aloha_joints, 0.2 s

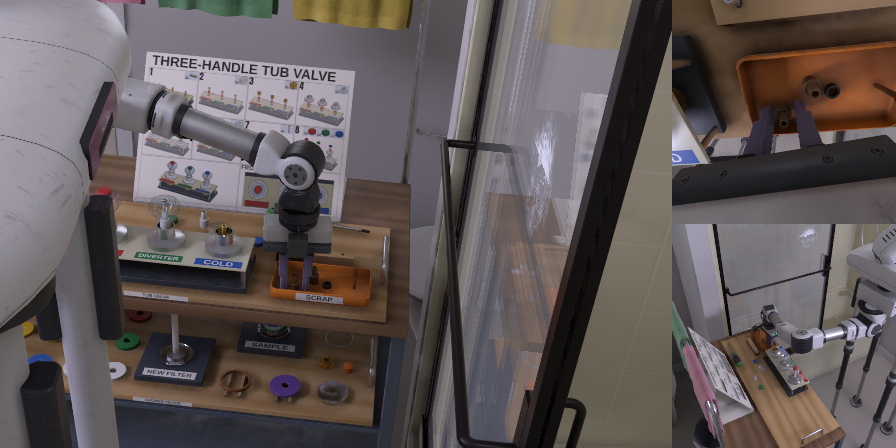R joints 6 95 102 103 87 77 -107, 519 -417 874, 0 1 -100, -2 -100 -1, 26. Torso joints 670. Base. Camera -644 -339 1700, 85 -10 -52, -8 -99 7
[0.108, 1.660, 1.781, 1.790, 1.525, 1.352, -1.859, 0.24, 0.670, 0.000, 0.000, 0.000]

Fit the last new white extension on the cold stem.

[0.103, 1.678, 1.761, 1.797, 1.505, 1.368, -1.858, 0.24, 0.671, 0.000, 0.000, 0.000]
